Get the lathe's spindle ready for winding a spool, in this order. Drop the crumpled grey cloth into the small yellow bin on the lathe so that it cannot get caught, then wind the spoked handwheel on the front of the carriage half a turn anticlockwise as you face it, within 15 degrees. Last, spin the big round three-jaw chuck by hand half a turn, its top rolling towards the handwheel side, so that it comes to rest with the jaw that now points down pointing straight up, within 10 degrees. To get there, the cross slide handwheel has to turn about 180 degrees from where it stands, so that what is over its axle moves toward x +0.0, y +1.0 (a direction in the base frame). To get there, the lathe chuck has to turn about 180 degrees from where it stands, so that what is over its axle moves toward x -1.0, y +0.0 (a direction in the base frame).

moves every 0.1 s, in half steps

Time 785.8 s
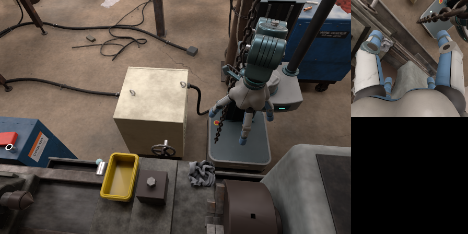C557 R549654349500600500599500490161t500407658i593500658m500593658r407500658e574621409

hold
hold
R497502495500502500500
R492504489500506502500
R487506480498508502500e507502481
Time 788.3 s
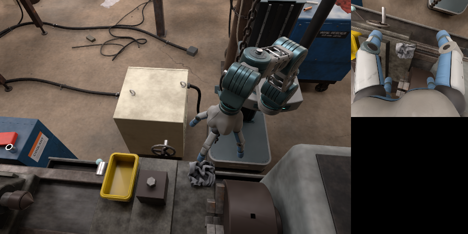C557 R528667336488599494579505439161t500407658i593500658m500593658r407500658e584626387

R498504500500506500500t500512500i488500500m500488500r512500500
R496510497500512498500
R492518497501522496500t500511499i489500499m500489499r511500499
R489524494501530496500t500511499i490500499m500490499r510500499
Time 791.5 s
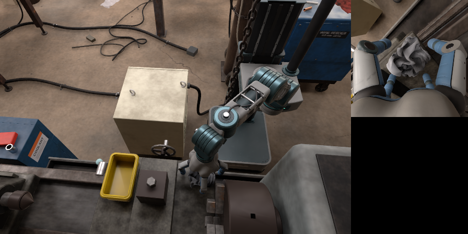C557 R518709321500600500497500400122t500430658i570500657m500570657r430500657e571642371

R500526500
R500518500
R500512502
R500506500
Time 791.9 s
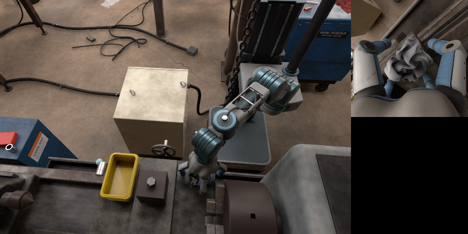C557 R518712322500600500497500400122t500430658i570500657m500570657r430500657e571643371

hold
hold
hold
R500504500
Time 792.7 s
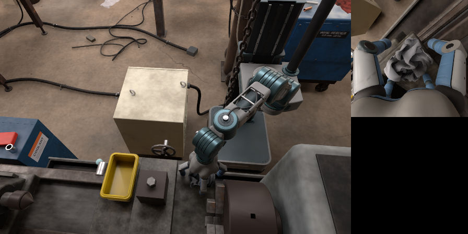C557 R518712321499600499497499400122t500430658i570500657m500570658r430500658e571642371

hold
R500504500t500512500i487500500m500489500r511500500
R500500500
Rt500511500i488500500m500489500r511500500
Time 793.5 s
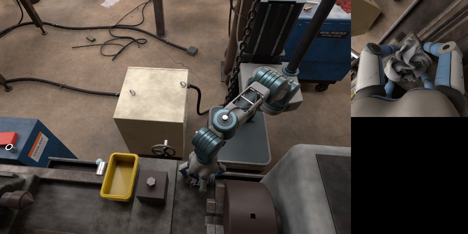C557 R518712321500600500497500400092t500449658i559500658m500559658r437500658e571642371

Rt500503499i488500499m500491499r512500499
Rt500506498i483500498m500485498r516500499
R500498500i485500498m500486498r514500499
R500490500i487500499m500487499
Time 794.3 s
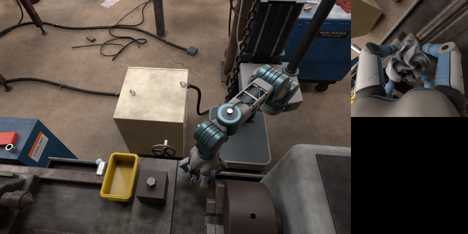C557 R519703323499600500494500400089t500449657i555500657m500557657r441500657e572640372

R517446519500506498500i490501499m500489499r510501500
R516460517500506498500i490501499r510501500
R508476511
hold
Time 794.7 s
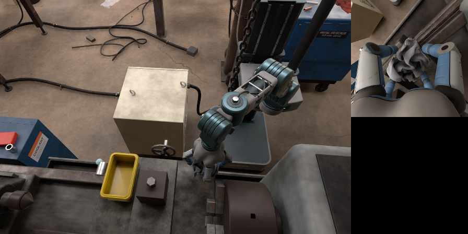C557 R522695326500600500491500400088t500450657i554500658m500557657r442500657e575637375

hold
hold
hold
R509488507502502498500i492501499r508501499
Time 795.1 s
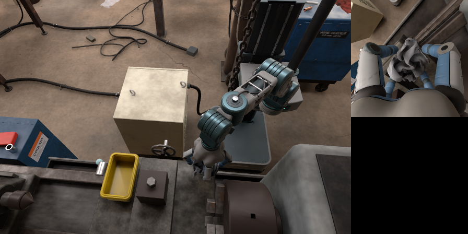C557 R522695326500600500491500400087t500450657i553500657m500556657r443500658e575637375

R522474517502506498500i492501499r508501499
R540456530503508496500i492501499r508501499
R556440541503510494500i492501499r507501500
R572434543505512493500i492501499r507501500
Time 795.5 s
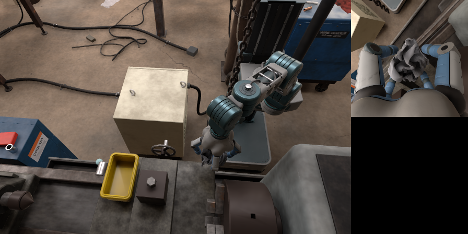C557 R531685333503600501484502401086t500451657i553500657m500555657r443500657e581633378

R582436545505514493500i492501499r507501500
R586440548507512493500t500503500i493501499r507501499
R589442550505512493500i493501499r507501499
R591446550505512495500i493501499m500492499r507501499
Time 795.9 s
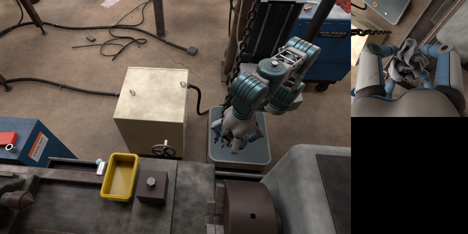C557 R549673343507600504475506403085t500451657i552500657m500555657r444500657e594626386

R591450554505514497500i493501499r506501500
R590454558505514497500i493501499r506501500
R587458564502514498500i493501499r506501500
R580464573502516500500i493501499r506501499
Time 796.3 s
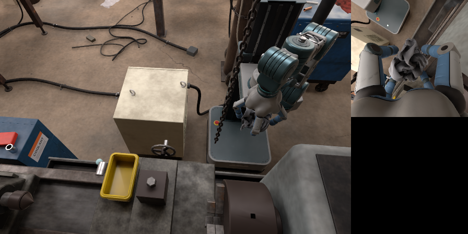C557 R567664355508600504466507406084t500451657i552500657m500554657r444500658e609621398

R572468584502516502500i493501499r506501499
R554474595499518504500i494501499r506501499
R535480604499520508500i494501499r506501499
R513488611501522508500i494501499r506501499
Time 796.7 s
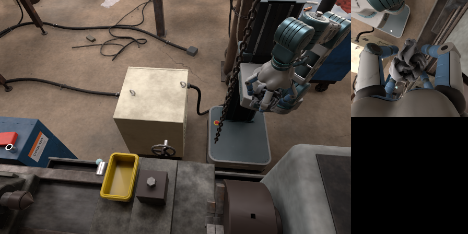C557 R577659375504600502453503412084t500451657i551500657m500554657r445500657e626622412

R495496613502522510500i494501499r505501499
R477504610502524512500i494501500r505501500
R462510605504524513500i494501499r505501500
R447518597504524515500i494501499r505501500
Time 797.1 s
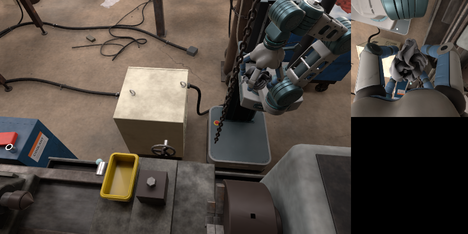C557 R571661397496600501439499421084t500451657i551500657m500554657r445500657e637627410

R432524587504524515500i494501499r505501499
R420528573502524516500i495501499r505501499
R408532557500524516500i495501500r505501500
R403532538498520514500i495501499r505501500
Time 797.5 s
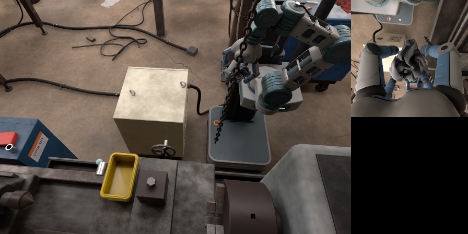C557 R554667411486599502427491432083t500452657i551500657m500554657r445500657e632628401

R403530524498518514500i494501499r505501500e445492516
R407526514498514514500i494501499r505501499e445502540
R412526509496514512500i495501499r505501499
R417524503496512512500i495501500r505501500
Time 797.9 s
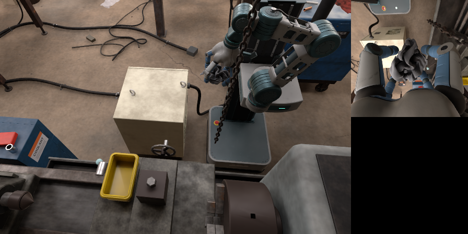C557 R535672413479598501421484440083t500452657i551500657m500553657r445500657e620627408

R410526496494512511500i495501500r505501500
R397526486492514513500i495501500r505501500
R390528481490514513500i495501499r505501500
R389526475488514512500i495501499r505501500
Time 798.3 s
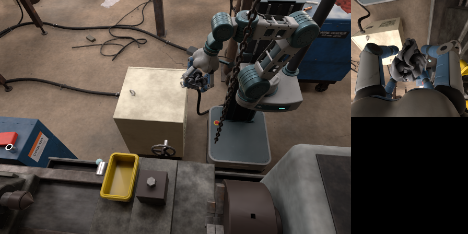C557 R514678410472596499417475449083t500452657i550500657m500553657r445500657e605626420

R391526471488512512500i495501499r505501500
R389524469486512512500i495501499r505501499
R390522465486512512500i495501499r505501499
R390520463484512512500i495501499r505501499
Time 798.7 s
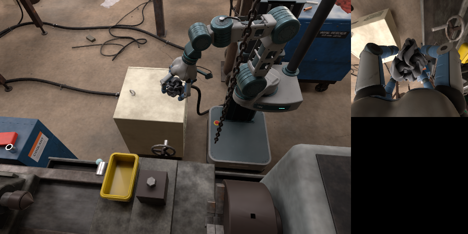C557 R491683403465594494415466460083t500452657i550500657m500553657r445500657e587621421

R391520459482512511500i495501499r504501499
R391518459482512511500i495501500r504501500
R392516455480510511500i495501500r504501500
R392514453478510511500i495501500r505501500
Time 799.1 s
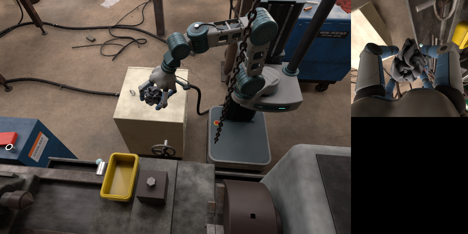C557 R469686394459590486414457472082t500452657i550500657m500553657r445500657e569621419

R394510449478510511500i495501499r505501500
R397508446476508511500i495501499r505501500
R400504440474508510500i495501499r505501500
R402502437472508508500i495501499r505501499
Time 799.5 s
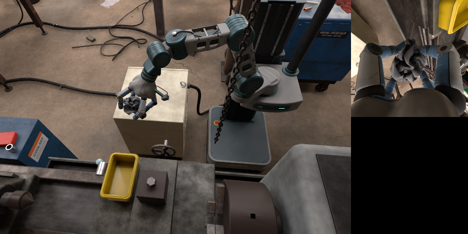C557 R448688382453585475415449485082t500452657i550500657m500553657r446500658e550625417

R408498429472506508500i496501499r504501499
R415494422472506510500i496501499r504501499
R426488414470504510500i496501499
R438482405470500510500i495501499r504501500
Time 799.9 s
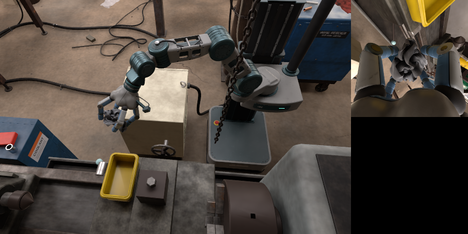C557 R432686366448576461418443499082t500452657i550500657m500553657r446500657e535634415

R457478398471496508500
R474476395471494506500
R497478390473488504500
R515486391475482502500
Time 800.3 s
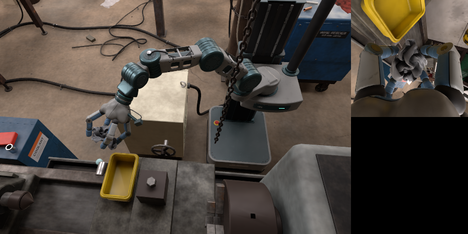C557 R428681344449566445419442505082t500452657i550500657m500553657r445500657e526643410

R529496401480480499500
R538506413486480498500
R538512425490480497500
R536514439494482497500
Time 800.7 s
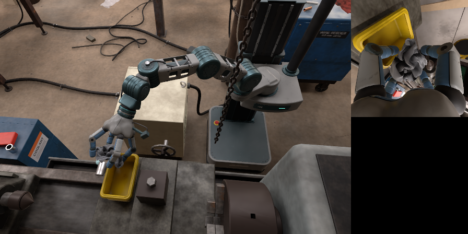C557 R436682326459562434417444499082t500452657i550500657m500553657r445500657e522648406

R524512461496488497500
R518508474498492500500m499495500
R510504487r505500499
hold
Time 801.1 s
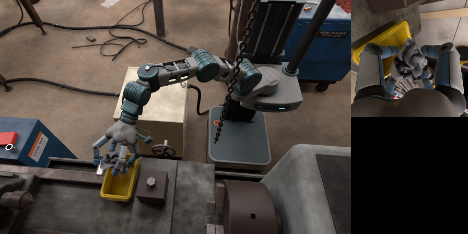C557 R439684321462562431417444495082t500452657i550500657m500553657r446500657e522650404

Rm499495499
Rm499495499
Rm499495499r504500500
Rt500501500i498500500m500497500r502500500
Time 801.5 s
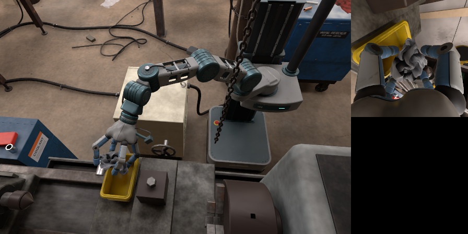C557 R439684322462562431417444495082t500452657i550500657m500553657r446500657e522650404

Rt500501500i499500500m500499500r501500500
Rt500498500i502500500m500502500r498500500
Rt500496500i504500500m500504500r496500500
Rt500488500i510500500m500510500r491500500
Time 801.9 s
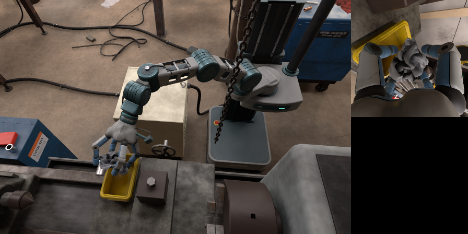C557 R439684322462562431417444495088t500449657i553500657m500555657r443500657e522650404

Rt500478500i521500500m500520500r480500500
Rt500480500m500517500r482500500
Rt500488500i513500500r489500500
Rm500504500r498500500
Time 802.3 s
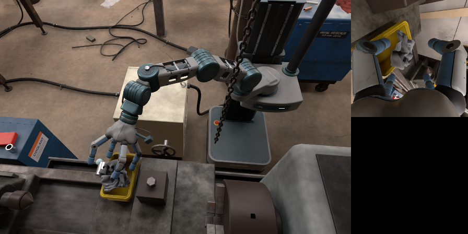C557 R439684322462562431417444495127t500427657i572500657m500573657r425500658e522650404

Rm500501500
hold
hold
Rt500522500i483500501m500483501r517500501
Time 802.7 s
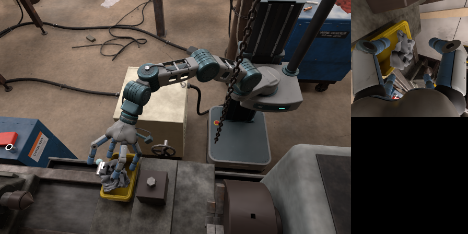C557 R439684322462562431417444495127t500428657i573500657m500573657r427500658e522650404

Rt500524502i484500501
Rt500514504i493500503m500492503r508500503
Rt500510504i494500503m500494503r506500503
Rt500513503i494500503m500494503r506500503
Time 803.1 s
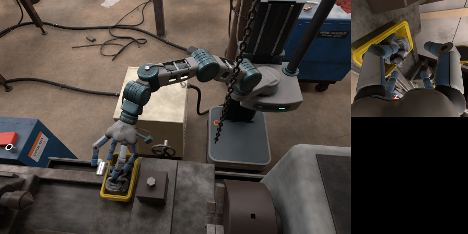C557 R439684322462562431417444495089t500451662i559500661m500559661r441500661e522650404

Rt500518501i491500502m500491502r510500502
Rt500519498i490500501m500489501r511500501
Rt500521497i489500501m500489501r512500501
Rt500520495i489500500m500488500r512500500
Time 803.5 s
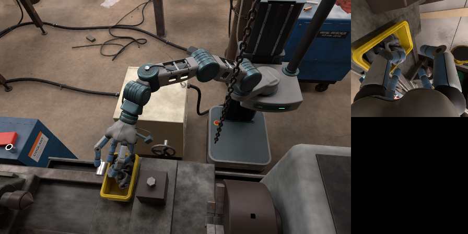C557 R439684322462562431417444495051t500476660i547500662m500546662r454500663e522650404

Rt500514497i489500500m500488500r513500500
Ri488500499m500488499r513500499
Ri488500499m500488498r513500498
Ri488500499m500488498r513500498
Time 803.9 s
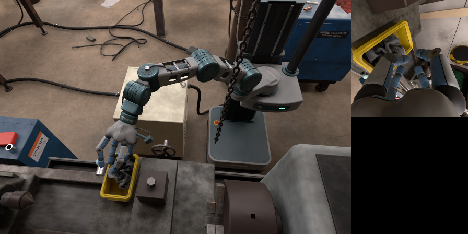C557 R439684322462562431417444495027t500487658i533500661m500532661r469500661e522650404

R499498508498500498500t500484500i494500496m500495496r503500496
R499496522499502494500i498500496
R499496548498504488500
R501494573497508481500m500501499
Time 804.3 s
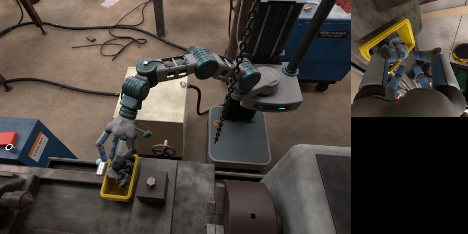C557 R439683328465563431414449498039t500471658i529500658m500529658r471500658e521650407

R500504595494510475500
R500518603492512472500
R502536604490512470500
R510548597489512468500
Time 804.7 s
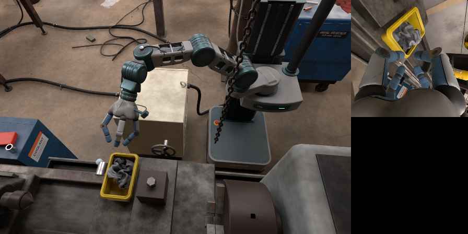C557 R439688349471565430406467508040t500470658i529500657m500529657r470500658e520645420

R510556593487512468500
R515560587485512467500
R520558580483512467500
R523556574482512469500
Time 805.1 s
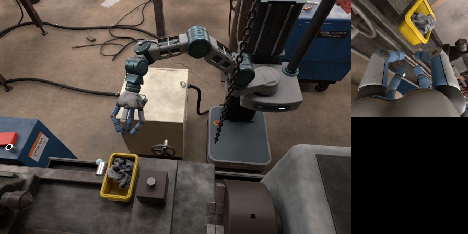C557 R443700366479562425402491520040t500470658i529500657m500529657r470500658e518645432

R528554567482512469500
R533552562481512469500
R538552556480514471500
R543550549480514471500
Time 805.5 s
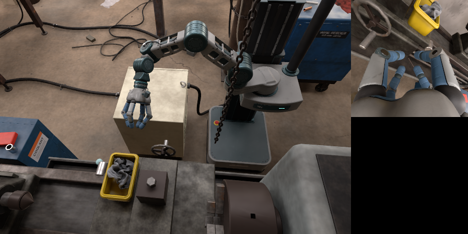C557 R450711378484555418406515529040t500470658i529500657m500529657r470500658e516646441

R550548542480514473500
R555548535478514472500
R559548527478516474500
R564546518478516474500
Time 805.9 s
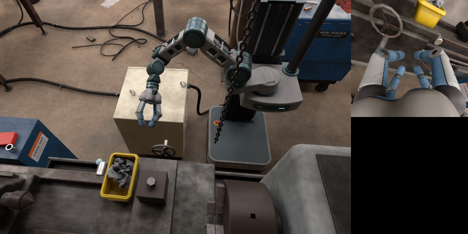C557 R461720385483545412414538535040t500470658i529500657m500529657r470500658e516647449

R568544508477516476500
R571542501477518476500
R569540484477518478500
R564538465479516481500
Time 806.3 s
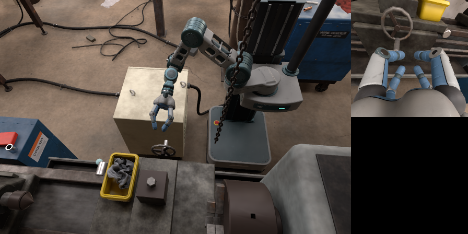C557 R475728383478533408427557538040t500470658i529500657m500529657r470500658e515651454

R550530449482514485500
R532520436489510490500
R514510433495504495500
R501504438
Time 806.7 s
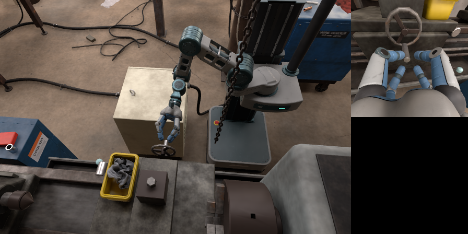C557 R481732371474527407433564537040t500470658i529500657m500529657r470500658e512656448

R496500449
R496500457
R497500467
R497500477
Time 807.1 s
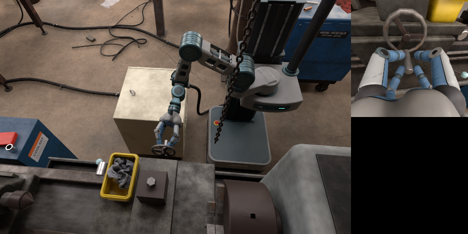C557 R480732362475528407433564537040t500470658i529500657m500529657r470500658e512657439

R500498488
hold
R500500498
hold
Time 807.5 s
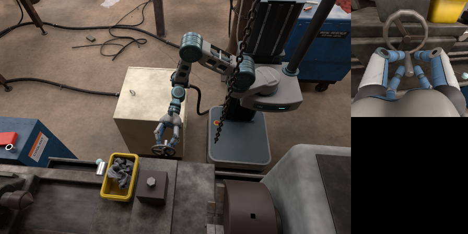C557 R480732361475528407433564537040t500470658i529500657m500529657r470500658e512657438

hold
Rt500506500i495500500m500495500r506500500
hold
Rt500506500m500495500r506500500
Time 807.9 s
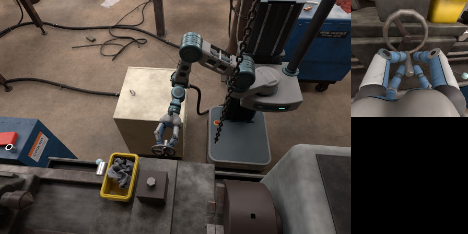C557 R480732361475528407433564537031t500476658i526500657m500525657r475500658e512657438

Rt500506500i495500500m500495500r506500500
Rt500506500i495500500m500495500r506500500
Rt500501499i495500500m500495500r506500499
Ri495500500m500495500r501500499
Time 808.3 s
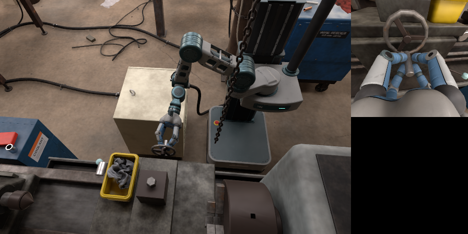C557 R480732361475527407433564537022t500479658i520500657m500520658r479500658e512657438

Ri495500500m500495500
Ri495500500m500495500
Ri495500500m500495500
Ri495500500m500499500
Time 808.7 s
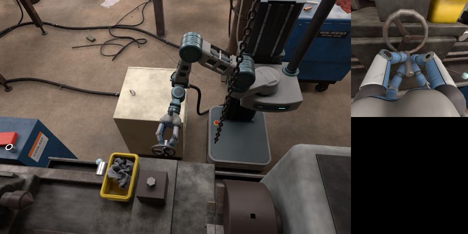C557 R480732361475528407433564537019t500478657i515500658m500515658r478500658e512657438

Ri495500500
Rt500510496i486500492m500484491r516500493
Rt500518491i475500483m500471482r528500484
Rt500519490i472500480m500470480r531500482
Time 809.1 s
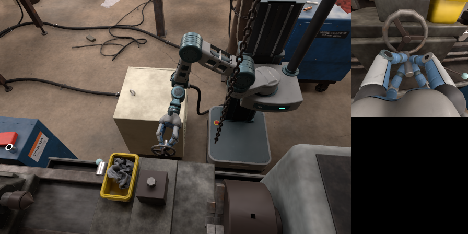C557 R480732361474527407433564537015t500480656i512500657m500513657r480500657e512657438

Ri473500481
Rt500520489i470500478m500468477r533500478
Rt500522487i467500475m500465474r536500475
Rt500525485i464500471m500462470r539500471
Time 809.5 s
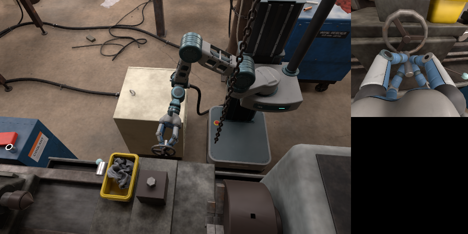C557 R480732361475527407433564537014t500481656i512500657m500513657r480500657e512657438

R502500502
R500500502501500504500t500524485
R495498503504498511500
R487496504508492526500
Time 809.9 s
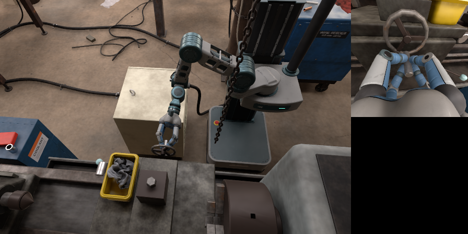C557 R480732361475527407429560537013t500481656i511500656m500513657r480500657e512657438

R479494505514488543500
R473490506516486557500
R471486506517484563500
R471482506519482564500i467500473m499464471
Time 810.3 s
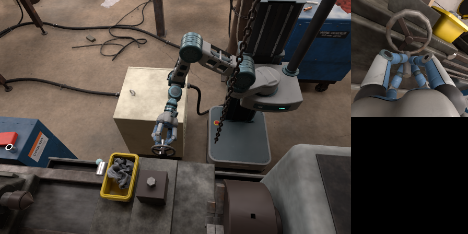C557 R475730361475527407409524532012t500481656i510500655m500511656r479500658e512656437

R473478506518482566500
R475476506518482566500i468500474m499465472r541500470
R477472507518482566500t500523486i469500475m499465473
R481470505518482566500m498466473r542500469e505478505
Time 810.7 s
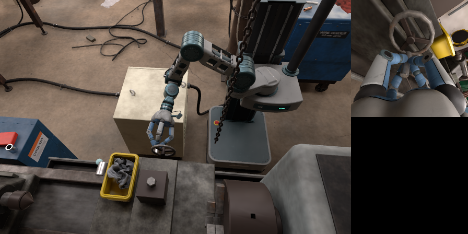C557 R471726361474527407404478520011t500481655i509500655m500510656r478500658e513654437

R483468505518480566500i469500476m498466474
R487466506518480566500m498467474
R491464505518482566500i470500477m498467474r543500468
R495464505518482566500t499523486m497467475
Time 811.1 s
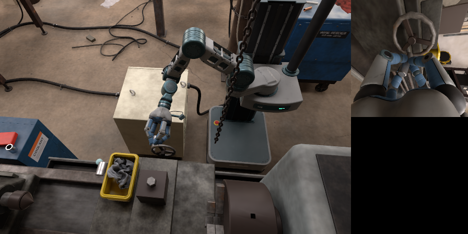C557 R469721361474527407422437503010t500481656i509500654m500510655r478500658e514651437

R499464504518482566500t499523486i470499477m497468475
R505464505520480566500t499524486i470499477m497468475r543499467
R508464503520480566500t499524486i471499477m496468475r543499467
R512466504519480564500t499523486i468500474m500466472r543499467
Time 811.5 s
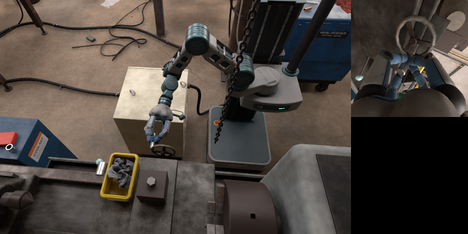C557 R470715361474527407459410485010t500480656i509500654m500510655r478500658e518646437

R518468503519480564500
R520470503518480566500
R524472502520480566500
R528474502521480564500
